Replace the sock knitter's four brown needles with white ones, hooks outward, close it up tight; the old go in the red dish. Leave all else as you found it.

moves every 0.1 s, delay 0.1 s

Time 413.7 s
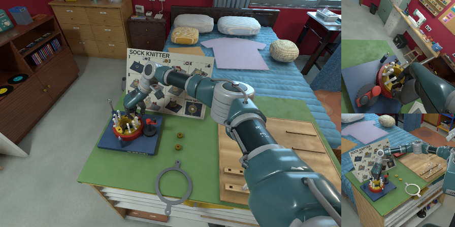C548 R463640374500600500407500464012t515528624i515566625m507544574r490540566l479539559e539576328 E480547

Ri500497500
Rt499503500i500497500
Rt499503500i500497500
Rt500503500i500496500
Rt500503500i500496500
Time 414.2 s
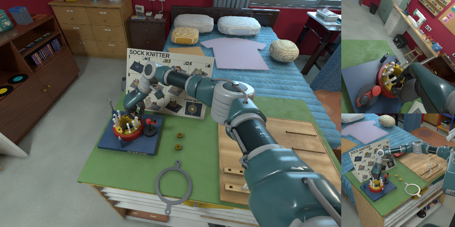C548 R463640374500600500407500464004t515534624i515561625m507544574r490540566l479539559e539576328 E480547

Rt500503500i500496500
Rt500503500i500496500
Rt500504500i500496500
Rt500502499i500497499
Rt501505498i501495498m500500497r500500497l500500498
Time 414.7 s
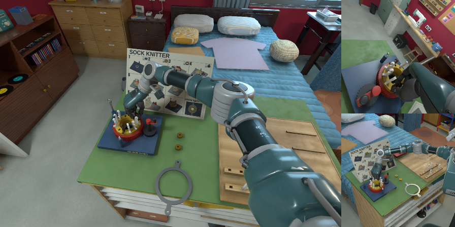C548 R463640374500600500407500464000t515536625i516558626m507544574r490540566l479539559e539576328 E480547

hold
Rt501507498i501494498m500500497r500500497l501500497
Rm500500497r500500497
R499498498m500500497l501501498
R500492498m500500497r500501497l500500498
R500485498
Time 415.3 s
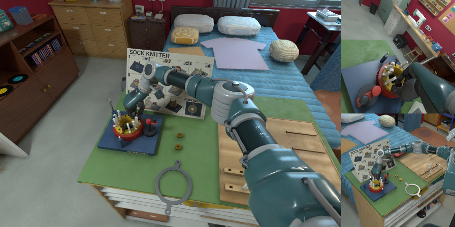C548 R463640374500600500407500464000t515536624i516557625m507544569r490540561l479540556e539576328 E480547

R500480499m500500498l500501498
R500479498
R500475499
R499471498e501486503
R499471498e501484503
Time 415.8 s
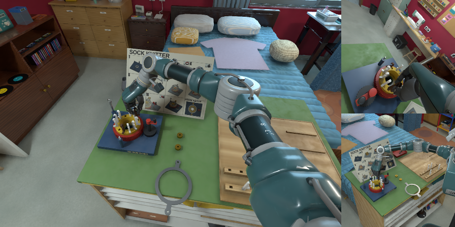C548 R463630374500600500407500464000t515536624i516557625m507544567r490541559l479541553e541570329 E480547

R500475498
R500485498
hold
hold
hold
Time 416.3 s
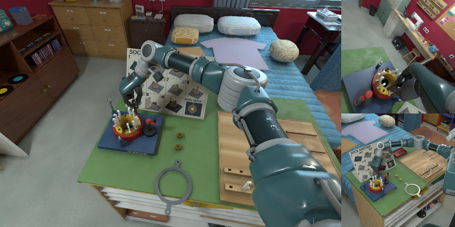C548 R463621374500600500407500464000t515536624i516557625m507544567r490541559l479541553e542566330 E480547

hold
R504485499
R512472500501502500500
R530469503503508501500
R547480505505514502500e556490491
R558487508507519502500e565491485
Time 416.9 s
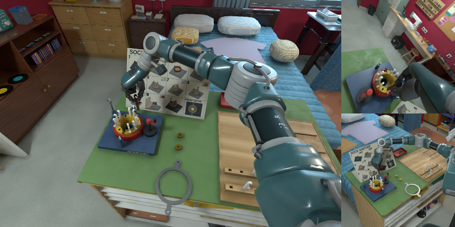C548 R468614375500600502405500468000t515536624i516557625m507544567r490541559l479541553e550563329 E480547

R560490508508520501500e564492479
R559492509507520501500e556495477
R558490512507519501500e549493476
R557490515507519500500
R556490518508519499500
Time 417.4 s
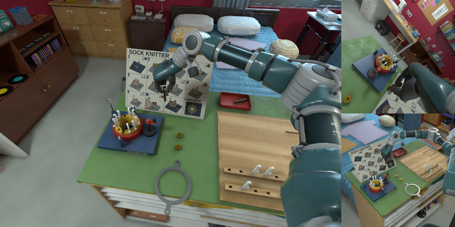C548 R500607382500599516400499504000t515536624i516557625m507544567r490541559l479541553e583558317 E480547

R555488520508520498500
R554488521507520498500
R554488522507520497500e520495483
R554489523507520497500e517494484
R554492523507520496500e514495486
